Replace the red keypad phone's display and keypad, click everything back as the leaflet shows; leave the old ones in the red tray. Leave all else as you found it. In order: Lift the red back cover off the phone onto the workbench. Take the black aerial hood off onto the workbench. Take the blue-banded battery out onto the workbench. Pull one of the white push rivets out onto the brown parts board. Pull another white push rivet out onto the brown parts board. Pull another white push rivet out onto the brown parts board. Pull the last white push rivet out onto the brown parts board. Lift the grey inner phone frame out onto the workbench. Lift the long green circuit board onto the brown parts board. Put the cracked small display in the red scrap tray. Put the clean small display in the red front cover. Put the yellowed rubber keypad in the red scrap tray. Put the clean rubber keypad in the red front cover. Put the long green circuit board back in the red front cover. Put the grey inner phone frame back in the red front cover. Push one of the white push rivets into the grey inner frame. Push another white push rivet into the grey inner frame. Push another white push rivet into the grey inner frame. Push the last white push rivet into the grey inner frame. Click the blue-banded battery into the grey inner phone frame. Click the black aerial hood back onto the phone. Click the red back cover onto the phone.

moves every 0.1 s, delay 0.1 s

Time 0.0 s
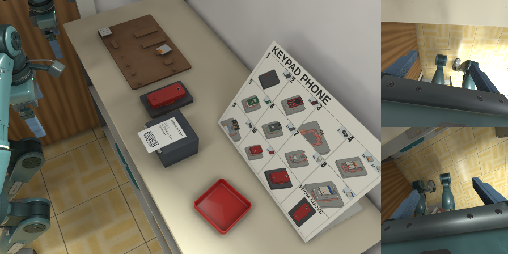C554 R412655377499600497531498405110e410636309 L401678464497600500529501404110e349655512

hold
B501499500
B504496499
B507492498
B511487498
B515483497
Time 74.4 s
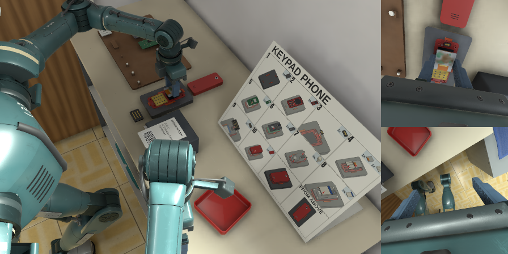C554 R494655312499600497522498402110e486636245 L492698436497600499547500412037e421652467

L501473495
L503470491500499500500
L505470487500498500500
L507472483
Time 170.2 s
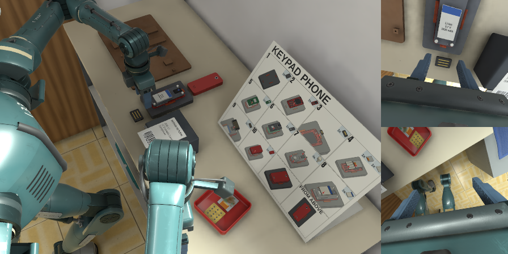C554 R494654312499600497522498402110e486636245 L468697420498600500547501412054e409644471

L487520490499499501500
L495517496
L498511499
hold
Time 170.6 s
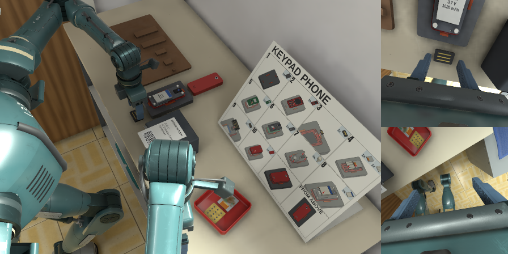C554 R494655312499600497522498402110e486636245 L465704418497600499547500412054e409645471

hold
L500500500
L500501500
L499504500
L499508500500501500500
L499510500
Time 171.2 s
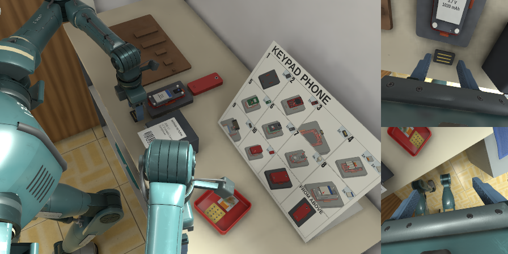C554 R494655312499600497522498402110e486636245 L464706418497600499547500412054e409646471

L500509500
L500506500
L500504500
hold
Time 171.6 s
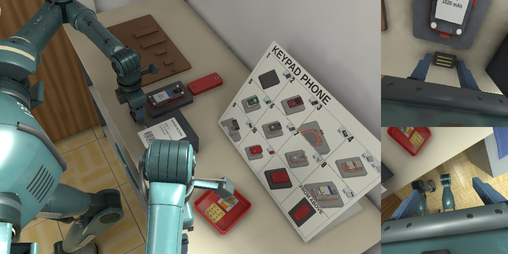C554 R494655312499600497522498402110e486636245 L464708418497600499547500412054e409647471

hold
L500500500500500500477
hold
hold
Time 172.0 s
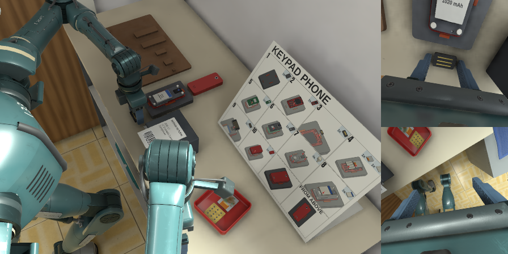C554 R494655312499600497522498402110e486636245 L464709418497600499547500412045e409647471

hold
hold
L501498500
L501495500
L500492500
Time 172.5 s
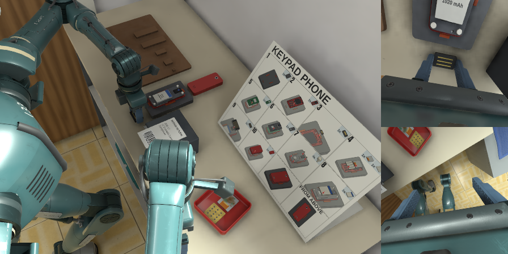C554 R494655312499600497522498402110e486636245 L465708418497600499547500412044e409647471

L499490500
L499491500
L500494500
L500497500
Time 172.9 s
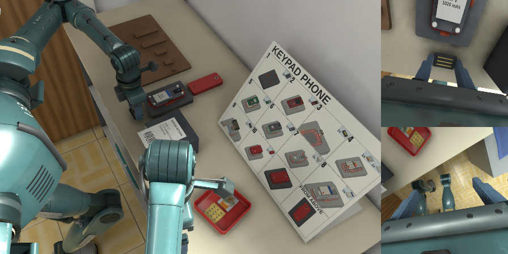C554 R494655312499600497522498402110e486636245 L464704418497600499547500411044e408646471

hold
hold
hold
L501492501
L504484503
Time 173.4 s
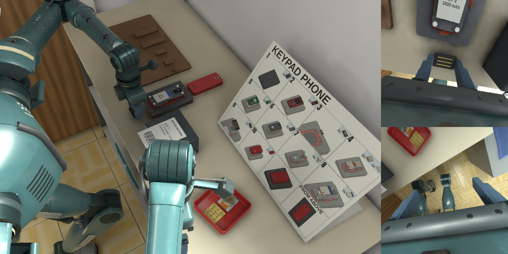C554 R494655312499600497522498402110e486636245 L464703418497600499547500411044e408645471

L511479507
L520480513
L530486519
L538492524
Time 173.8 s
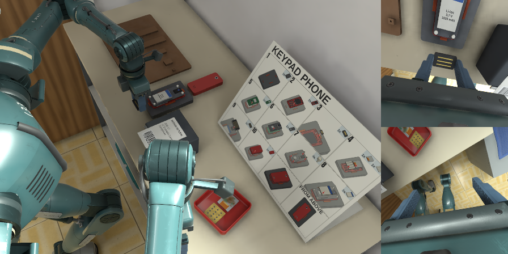C554 R494655312499600497522498402110e486636245 L471696422497600499547500412044e411644471

L542497527
L543499528e520497495
L539502526
L533505521
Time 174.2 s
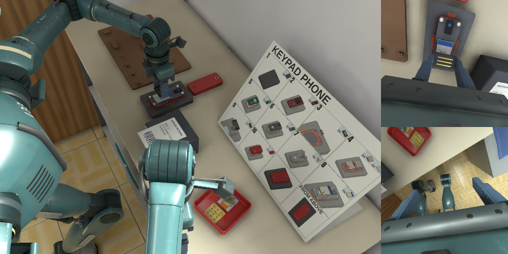C554 R494655312499600497522498402110e486636245 L488694433496600498547500412044e420643468

L522511513
L511513506
L503509502
hold
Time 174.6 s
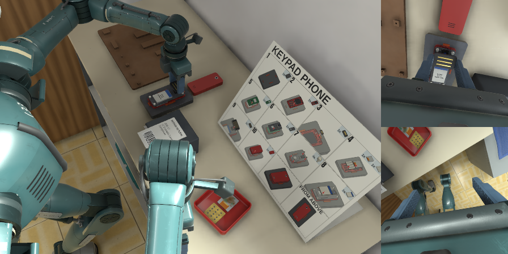C554 R494655312499600497522498402110e486636245 L496698438497600499547500412044e423644467

L500501500
hold
L500501500
L500503500
L501506501
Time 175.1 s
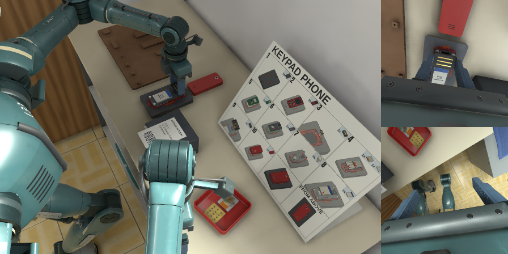C554 R494655312499600497522498402110e486636245 L496699438497600499547500412044e423645467

L501508501
L501507501
L501506500
L501505500
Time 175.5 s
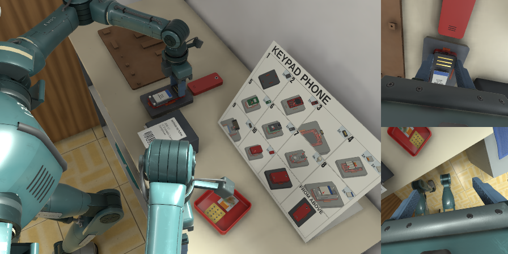C554 R494654312499600497522498402110e486636245 L497702439497600499547500412044e424646467

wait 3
L501504501
L501505501
hold
L501506501500500500514
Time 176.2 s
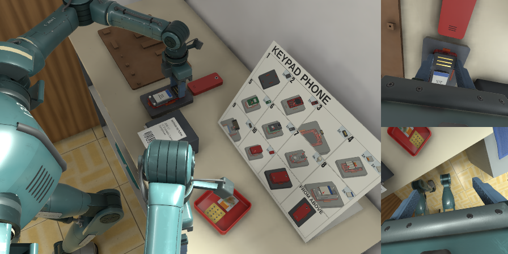C554 R494654312499600497522498402110e486636245 L496702438496600499547500411044e424646467

L501506501500500500509
hold
hold
hold
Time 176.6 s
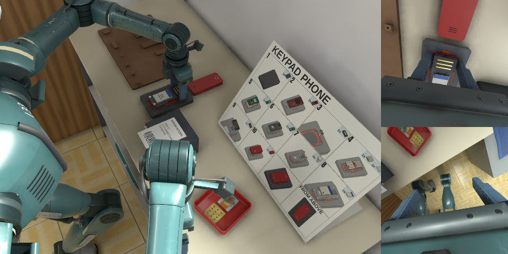C554 R494655312499600497522498402110e486636245 L497704439496600499546501411053e424646467

L500499500
hold
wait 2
L501490500
L503481501500500500509
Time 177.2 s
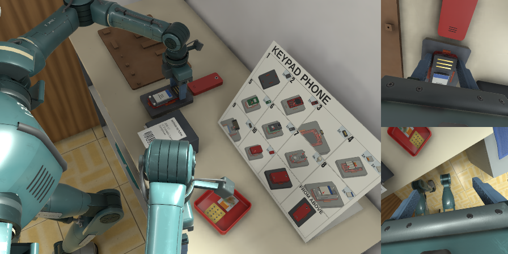C554 R494655312499600497522498402110e486636245 L497701439497600499547500412054e424646467

L511478506
L522482512
L533489518e524493489
L540498521
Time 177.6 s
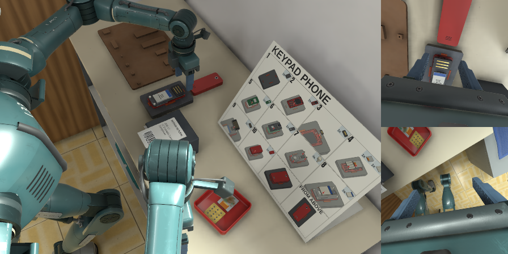C554 R494655312499600497522498402110e486636245 L508695445496600498547500412062e430643464

L539505521
L533511517501500499500
L520516511
L509518505
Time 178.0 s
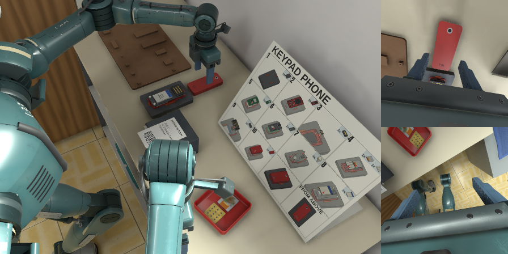C554 R494655312499600497522498402110e486636245 L519699451497600499547500412062e441645457

L502512502
hold
L500500500
hold
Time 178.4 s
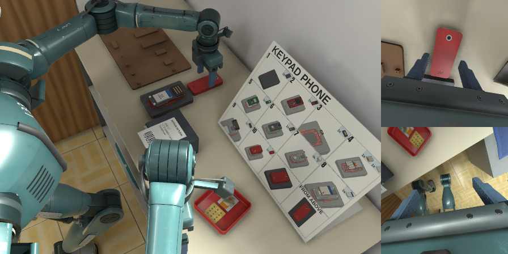C554 R494654312499600497522498402110e486636245 L519701451497600499547501412062e441646457

L500501500
L500505500
L499510501500499500500
L499512501
L499511500
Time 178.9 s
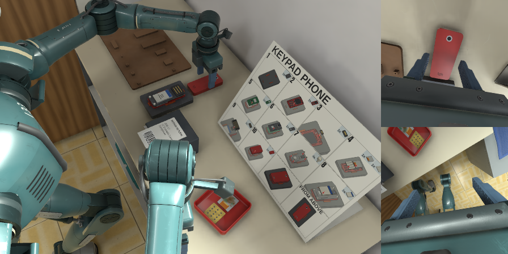C554 R494655312499600497522498402110e486636245 L519704451497600499547501412062e441647457

L499508500
L500505500
hold
hold
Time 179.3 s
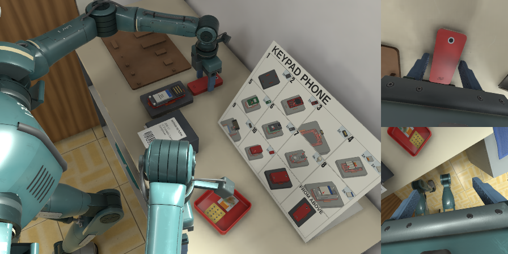C554 R494655312499600497522498402110e486636245 L519707451497600499547501412062e441648457

L500500499500500500474
hold
L500500500
hold
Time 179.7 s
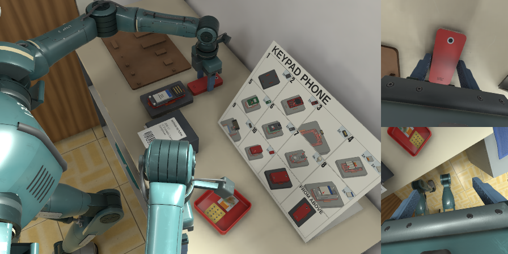C554 R494655312499600497522498402110e486636245 L519707451497600499547501412050e441648457

hold
L500498500
L500495500
L500492500
